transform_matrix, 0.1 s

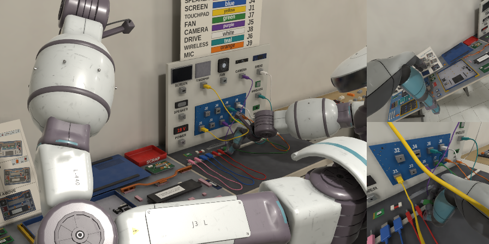R 950 -362 5, 43 38 -82, 64 -77 -2, 2, tips 23 42 132, 27 74 136, 9 54 80. L 609 461 482, 0 0 -100, -100 0 0, 119, tips 21 14 152, 30 -130 154, 6 -130 154. Base. Camera -397 959 887, 72 -58 -38, -63 -78 1
right matrix: 0.638 0.640 0.427 0.950 0.516 -0.768 0.380 -0.362 0.571 -0.022 -0.821 0.005; gripper: 0.002; thumb: 0.023 0.042 0.132; index: 0.027 0.074 0.136; middle: 0.009 0.054 0.080
left matrix: 0.000 -1.000 0.000 0.609 -1.000 0.000 0.000 0.461 0.000 0.000 -1.000 0.482; gripper: 0.119; thumb: 0.021 0.014 0.152; index: 0.030 -0.130 0.154; middle: 0.006 -0.130 0.154
base: 0.000 0.000 0.000

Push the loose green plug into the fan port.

right matrix: 0.638 0.639 0.429 0.948 0.515 -0.769 0.379 -0.361 0.572 -0.021 -0.820 0.010; gripper: 0.000; thumb: 0.026 0.051 0.129; index: 0.029 0.061 0.130; middle: 0.009 0.055 0.079
